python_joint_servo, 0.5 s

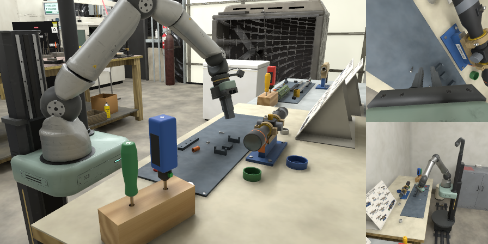R joints -37 36 29 94 -45 59 30, 408 433 79, 34 -13 -93, 77 -53 35, 18. Torso joints 470. Base. Camera 791 -551 378, -49 82 -30, 86 51 -2
arm.servo_j([-0.641, 0.624, 0.508, 1.646, -0.783, 1.034, 0.528])
arm.gripper.move(0.018)
torso.move(0.470)
base.move(0.000, 0.000, 0.000)

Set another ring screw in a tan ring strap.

arm.servo_j([-0.527, 0.590, 0.559, 1.705, -0.463, 0.882, 0.788])
